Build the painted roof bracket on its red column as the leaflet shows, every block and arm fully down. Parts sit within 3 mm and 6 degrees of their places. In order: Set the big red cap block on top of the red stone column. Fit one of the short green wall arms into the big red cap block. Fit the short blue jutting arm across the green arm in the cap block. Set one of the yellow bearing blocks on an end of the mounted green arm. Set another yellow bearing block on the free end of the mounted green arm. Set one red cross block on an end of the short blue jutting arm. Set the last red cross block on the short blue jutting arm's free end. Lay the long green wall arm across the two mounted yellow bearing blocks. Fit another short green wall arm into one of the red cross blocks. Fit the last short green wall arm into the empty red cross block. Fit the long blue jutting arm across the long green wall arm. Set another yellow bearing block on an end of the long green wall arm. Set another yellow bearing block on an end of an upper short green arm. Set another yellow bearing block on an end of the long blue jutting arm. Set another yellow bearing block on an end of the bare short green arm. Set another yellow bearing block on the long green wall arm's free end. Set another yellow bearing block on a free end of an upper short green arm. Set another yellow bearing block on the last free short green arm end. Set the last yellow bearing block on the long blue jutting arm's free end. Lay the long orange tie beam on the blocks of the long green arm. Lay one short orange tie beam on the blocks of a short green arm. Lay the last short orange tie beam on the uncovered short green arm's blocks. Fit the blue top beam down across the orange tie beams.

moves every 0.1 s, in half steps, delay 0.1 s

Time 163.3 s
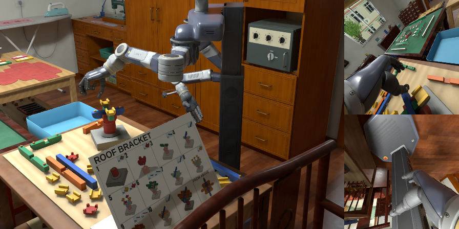C523 R522712734527513405535591522096t515488623i521606624m504606625r487607622l472604602e574668759 L406648645477597501597523502045t515483624i524423625m506423625r490460566l479461559e498603588

L459520453514530493500
L464528448509528491500
L472534444505526492500
L478540443503526492500
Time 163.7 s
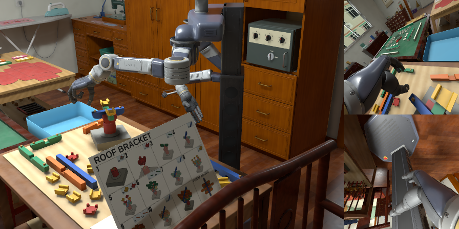C523 R522712734527513405535591522096t515488623i521606624m504606625r487607622l472604602e574668759 L398654634485598512597517482045t515483624i524423625m506423625r490460566l479461559e501607587

L484544443500526494500
L486544443496524494500e486544505
L490544443494522494500e480536507
L492544442492520495500e480530507
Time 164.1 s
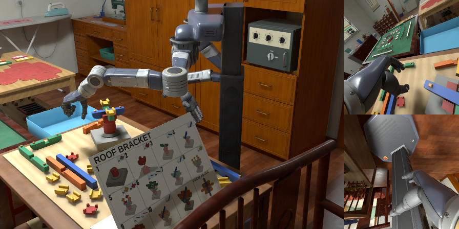C523 R522712734527513405535591522096t515488623i521606624m504606625r487607622l472604602e574668759 L395663623492599513594512467045t515483624i524424625m506423625r490460566l479461559e499616588

L494546440490520497500e480526507
L494544440490518497500
L496542444490516497500
L497540450490514499500
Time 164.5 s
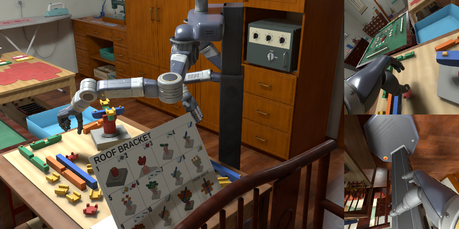C523 R522712734527513405535591522096t515488623i521606624m504606625r487607622l472604602e574668759 L393674608497600507587506452045t515483624i524423625m506423625r490460566l479461559e493623590

L497536458492512499500
L500532468494510498500
L500528476494506500500
L501522484496504500500
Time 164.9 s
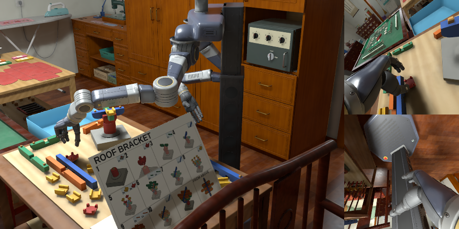C523 R522712734527513405535591522096t515488623i521606624m504606625r487607622l472604602e574668759 L393682600498600503584503445045t515483624i524424625m506423625r490460566l479461559e490627592

L501516492
L502510498498502500500
Le500496500
hold
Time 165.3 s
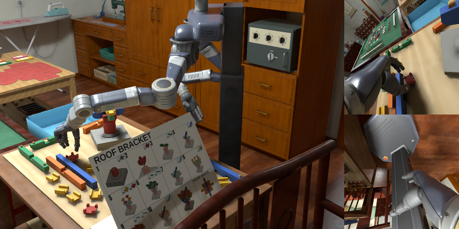C523 R522712734527513405535591522096t515488623i521606624m504606625r487607622l472604602e574668759 L393685599498600501583502444045t515483624i524424625m506423625r490460566l479461559e489628593

hold
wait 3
L500498502
hold
hold
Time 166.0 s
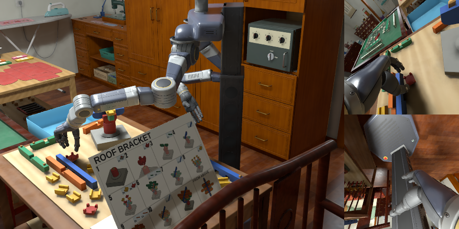C523 R522712734527513405535591522096t515488623i521606624m504606625r487607622l472604602e574667759 L392685599498600501583502444045t515483624i524424625m506423625r490460566l479461559e488628593

L502496502
hold
hold
L502506502
L502516502
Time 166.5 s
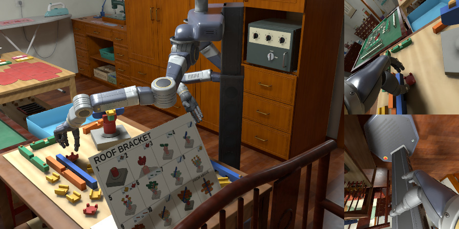C523 R522712734527513405535591522096t515488623i521606624m504606625r487607622l472604602e574667759 L392685599498600501583502444045t515483624i524424625m506423625r490460566l479461559e489628593

L502528502
L502534502
L502532502
L502524502
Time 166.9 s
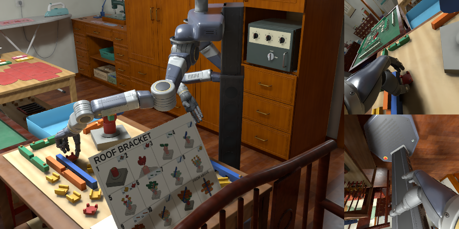C523 R522712734527513405535591522096t515488623i521606624m504606625r487607622l472604602e574667759 L392692599498600501583502444045t515483624i524423625m506423625r490460566l479461559e488632594

L502520502
L502514502e502502502
L502508502
L502502500
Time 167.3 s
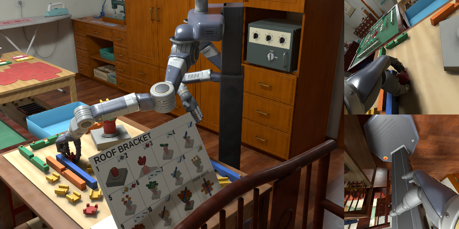C523 R522712734527513405535591522096t515488623i521606624m504606625r487607622l472604602e574668759 L392696599498600501583502444045t515483624i524424625m506423625r490460566l479461559e488633595

hold
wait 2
Lt500495500i500504500m500505500
hold
Lt500495500i500504500m500505500
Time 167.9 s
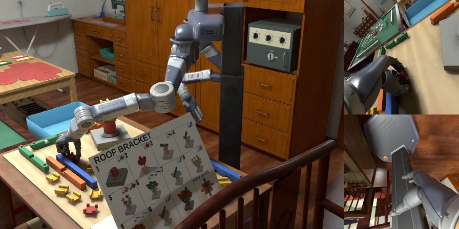C523 R522712734527513405535591522096t515488623i521606624m504606625r487607622l472604602e574668759 L392696599498600501583502444039t515480625i524426625m506427625r490460566l479461559e487633595

Lt500496500i500504500m500505500
Lt500496500i500504500m500505500
Lt500499500i500504500m500502500
Lt500498499i500499500
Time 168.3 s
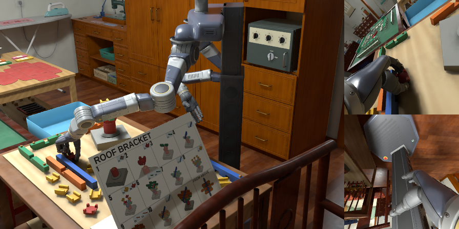C523 R522712734527513405535591522096t515488623i521606624m504606625r487607622l472604602e574668759 L392696599498600501583502444034t515478625i524430625m506430626r490460566l479461559e487633595

Lt500492499i500501500m500503499r500500499l500500499
Lt501486497i499504499m500506498r500500497l501500497
Lt501485497i499507499m500508498
L502494502m499508497r500500497
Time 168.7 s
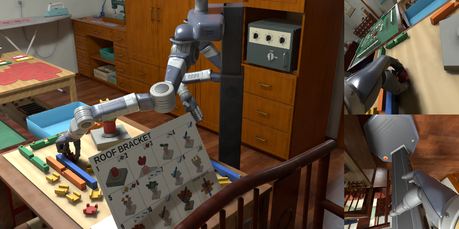C523 R522712734527513405535591522096t515488623i521606624m504606625r487607622l472604602e574668759 L392696599498600501583502444032t515476624i523429625m507430626r490460564l479461557e487633595

L502486502t501486497i499508498m499509497r500500497l501500497
L504470504
L509452507r500500497
L519434517500504500500r500500497l500500498
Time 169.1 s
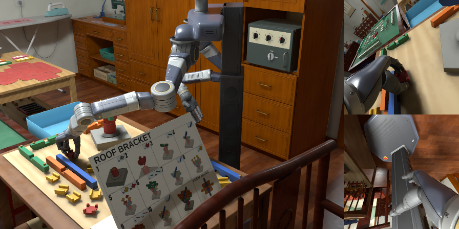C523 R522712734527513405535591522096t515488623i521606624m504606625r487607622l472604602e574668759 L393690599498600501583502444031t515477624i523430625m506431625r491460561l480461554e489631594

L528420528500510500500e525458480
L539410537500514500500e533454480
L549408549500518500500r499499498l500499499e537456481
L562408562502524500500e543462485
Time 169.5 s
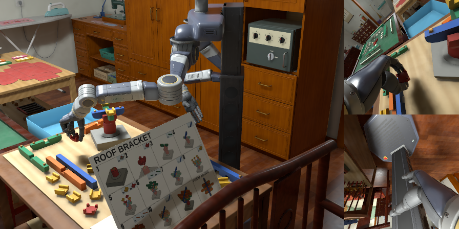C523 R522712734527513405535591522096t515488623i521606624m504606625r487607622l472604602e574668759 L401672607498600501577502436031t515477624i523430625m506431625r490460558l479461553e496621589

L573408573502528500500e545462487
L582408581500530500500t500485497r500499499l500499499
L588410588500532498500
L588416586502532498500e536464496
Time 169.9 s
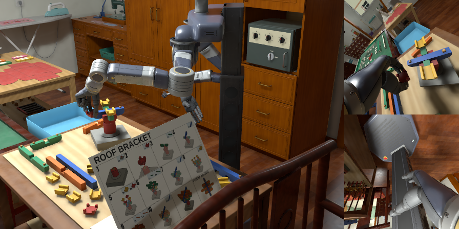C523 R522712734527513405535591522096t515488623i521606624m504606625r487607622l472604602e574668759 L418652624498600501561502420031t515477625i523430625m506431625r490459557l478459551e506614587

L582432581502530498500i500506499r500498499l500499499
L569450569502528498500
L558468558502524500500
L545484547502518500500e512494499
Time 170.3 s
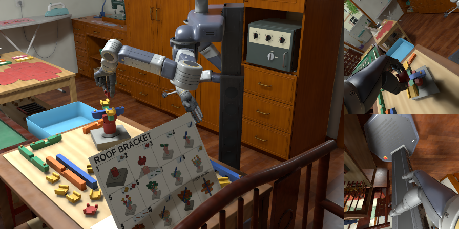C523 R522712734527513405535591522096t515488623i521606624m504606625r487607622l472604602e574669759 L433641639498600501543502410031t515477625i524430625m506431625r490457556l478458551e511610587

L535494538502512500500
L524504524500508500500
L513516513500506500500
L507530508
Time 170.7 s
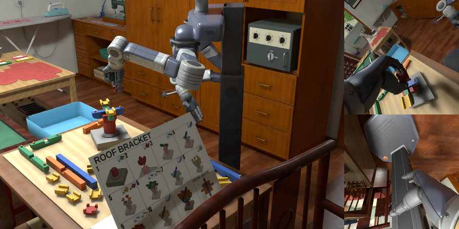C523 R522712734527513405535591522096t515488623i521606624m504606625r487607622l472604602e574668759 L438642644498600501537502407031t515477625i524430625m506431625r490457556l478458551e513610587

L502542504502500498500
L500546502e504520502
L502544502500500500500
L502536502
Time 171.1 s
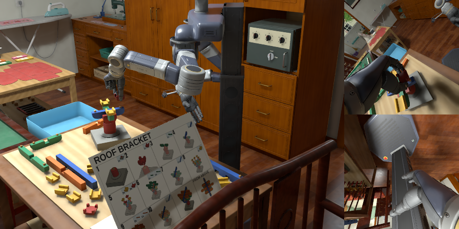C523 R522712734527513405535591522096t515488623i521606624m504606625r487607622l472604602e574667759 L439652645500600502537502407031t515477625i524430625m506431625r490457556l478458551e514615587

L502522502
L502510502
hold
hold
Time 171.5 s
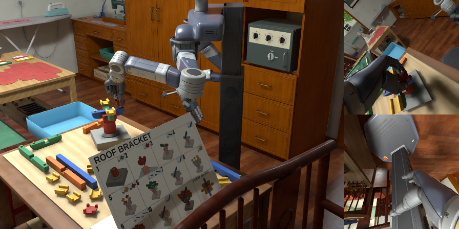C523 R522712734527513405535591522096t515488623i521606624m504606625r487607622l472604602e574668759 L439655645499600502536502407031t515477625i524430625m506431625r490457556l478458551e514617587

hold
L500500502500502500500
L500504502500504498500
L500508502
L500512502
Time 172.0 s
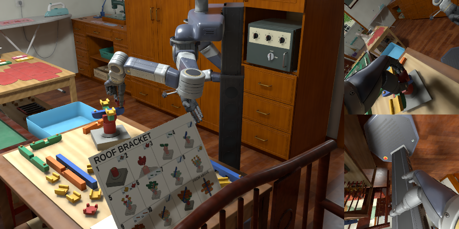C523 R522712734527513405535591522096t515488623i521606624m504606625r487607622l472604602e574668759 L439656645500600502535502406031t515477625i524430625m506431625r490457556l478458551e513618587

L500512502
L502510502
L502506502
L502504502
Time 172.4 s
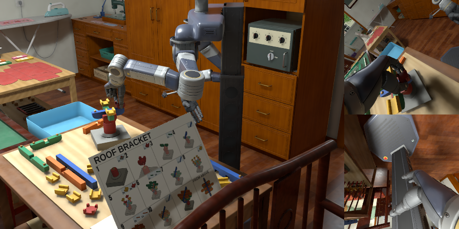C523 R522712734527513405535591522096t515488623i521606624m504606625r487607622l472604602e574668759 L438659645500600502535502406031t515477625i524430625m506431625r490457556l478458551e513619588

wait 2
Lt501489497i499505499m500506498
Lt500496500i500502500m500502500
Lt500501500i500499500m500499500
Lt500502500i500498500m500498500
